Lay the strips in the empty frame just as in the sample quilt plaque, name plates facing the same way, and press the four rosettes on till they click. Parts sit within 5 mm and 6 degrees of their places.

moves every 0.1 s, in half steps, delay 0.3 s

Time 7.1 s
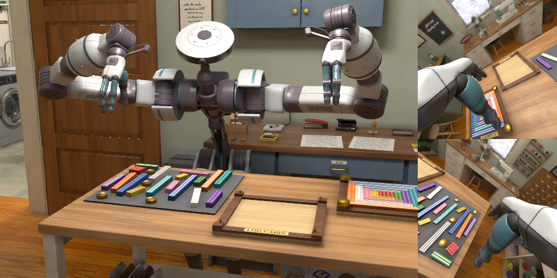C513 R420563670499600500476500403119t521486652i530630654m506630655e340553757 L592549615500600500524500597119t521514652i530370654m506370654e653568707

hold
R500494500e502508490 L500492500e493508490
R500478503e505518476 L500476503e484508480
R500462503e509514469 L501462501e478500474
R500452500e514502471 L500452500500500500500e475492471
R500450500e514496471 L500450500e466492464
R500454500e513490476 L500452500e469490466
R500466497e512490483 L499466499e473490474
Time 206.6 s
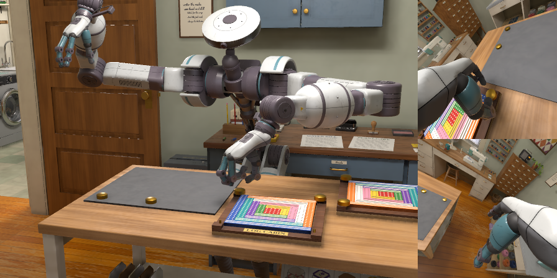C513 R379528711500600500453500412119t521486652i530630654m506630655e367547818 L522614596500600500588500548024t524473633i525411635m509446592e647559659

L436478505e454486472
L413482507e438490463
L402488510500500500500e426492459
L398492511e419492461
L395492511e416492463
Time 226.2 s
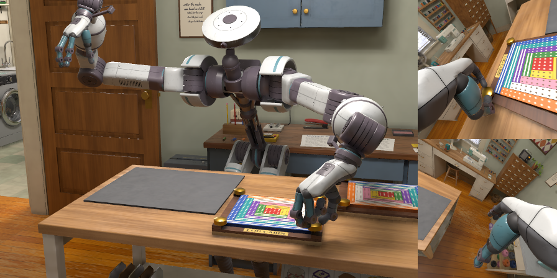C513 R379528711500600500453500412119t521486652i530630654m506630655e367547818 L563617523500600500588500548015t525467634i526420636m509444579e609565642

hold
L499512501
L500522500
L500530500
L499536499t500491497i501511496
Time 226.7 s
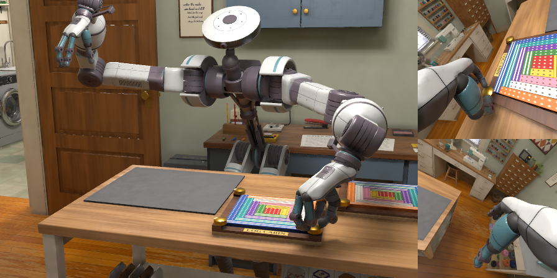C513 R379528711500600500453500412119t521486652i530630654m506630655e367547818 L563619523500600500588500548015t525467634i526420636m509444579e609564642

L499536499t501489496i502512496
L499532499t501487496i502514496
L499518499t502486495i503515495
L500504500
L500496500
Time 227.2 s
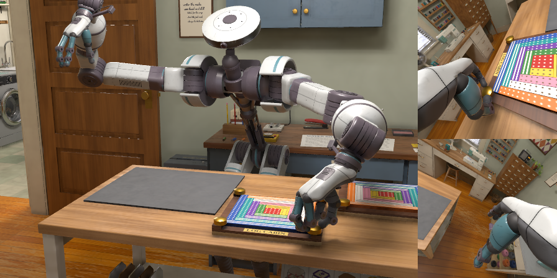C513 R379528712500600500453500412119t521486652i530630654m506630655e367547818 L563619524499600499588501548015t524467633i526419634m509444579e609565642

L499492501i502514495
L499490501t501487495i501513495
Lt501488495i501511495
Lt501490495i501510496
Lt501491495i502508496
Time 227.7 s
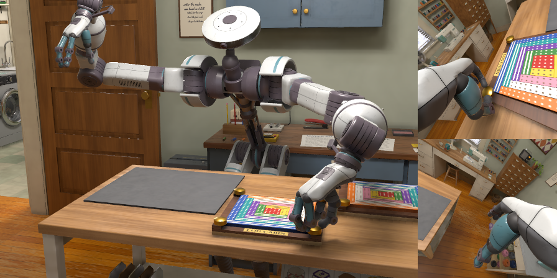C513 R379528711500600500453500412119t521486652i530630654m506630655e367547818 L563619523500600500588500548015t524467634i527420635m509444579e610565642

Lt501494497i501506497
L500498500t500498499i500502499
L500500500t500501500i499500500
L500500500i500499500
Lt500502500
Lt500502500i500497500m500500501
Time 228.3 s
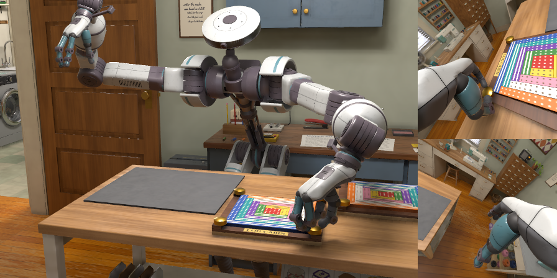C513 R379528711500600500453500412119t521486652i530630654m506630655e367547818 L563619523500600500588500548015t524467635i526420636m509444579e610565642

Lt500504499i499494499m500501507
Lt500505500i499492500m500500507
Lt500503499i499494499m500500507
Lm500500507
hold
L500494500m499501505
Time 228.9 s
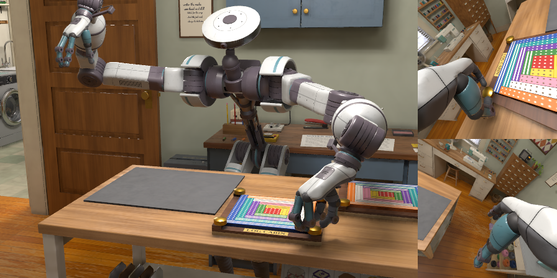C513 R379528711500600500453500412119t521486652i530630654m506630655e367547818 L563619523500600500588500548022t524472634i525414635m509445584e609565642

L500486500
L500476500
L500474500
L500482500
hold
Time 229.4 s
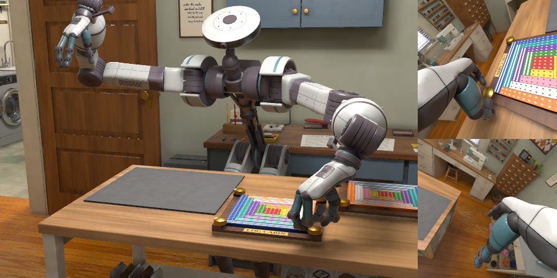C513 R379528711500600500453500412119t521486652i530630654m506630655e367547818 L563618523500600500588500548024t524473633i525411635m508446592e609564642

hold
hold
hold
L500486503
L501468504
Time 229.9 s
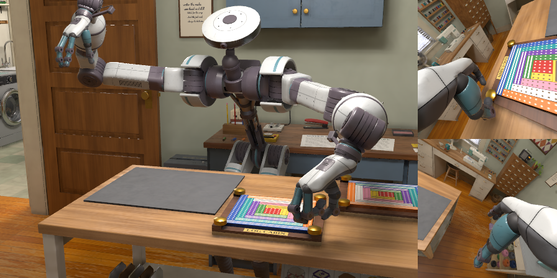C513 R379528711500600500453500412119t521486652i530630654m506630655e367547818 L563614523500600500588500548024t524473633i525411635m508446593e609563642

L504444507
L508426514e524464505
L512408522e535456511
L515400527e538454511
L517410530
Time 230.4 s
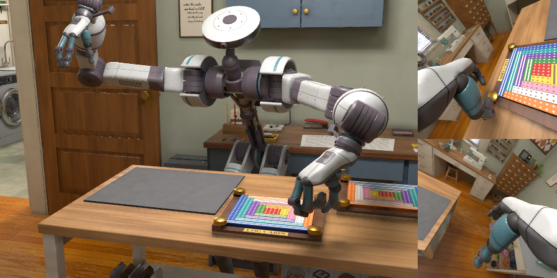C513 R379528711500600500453500412119t521486652i530630654m506630655e367547818 L563608524500600500588500548024t524473633i525411635m508446593e611560642

L517430530
L514472520
L505506509
L501518501
hold
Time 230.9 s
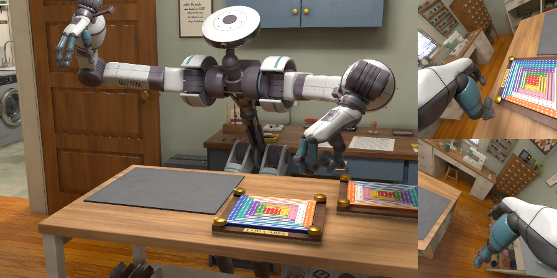C513 R379528711500600500453500412119t521486652i530630654m506630655e367547818 L567585531500600499588500548024t524473633i525411635m508446593e621550646

hold
hold
hold
hold
hold
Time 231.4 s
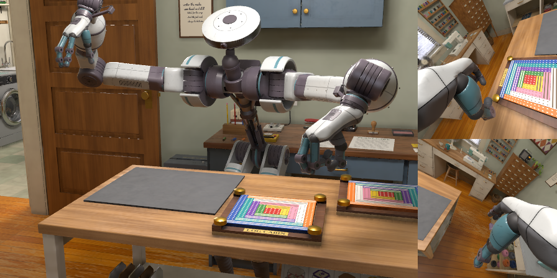C513 R379528711500600500453500412119t521486652i530630654m506630655e367547818 L567586532500600500588500548024t524473633i525411635m508446593e624551646

hold
hold
hold
hold
hold
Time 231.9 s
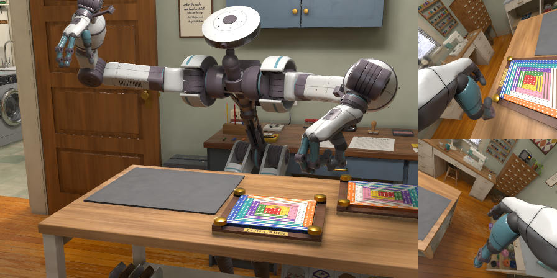C513 R379528711500600500453500412119t521486652i530630654m506630655e367547818 L567586532500600500588500548024t524473633i525411635m508446593e624551646

hold
hold
hold
hold
hold
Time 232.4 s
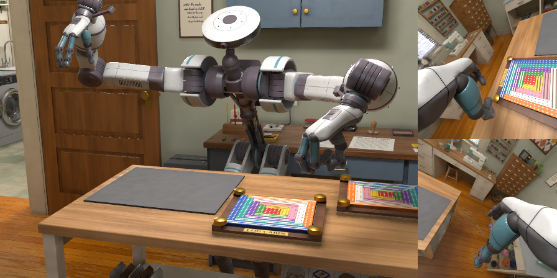C513 R379528711500600500453500412119t521486652i530630654m506630655e367547818 L567586532500600500588500548024t524473633i525411635m508446593e623551646

done
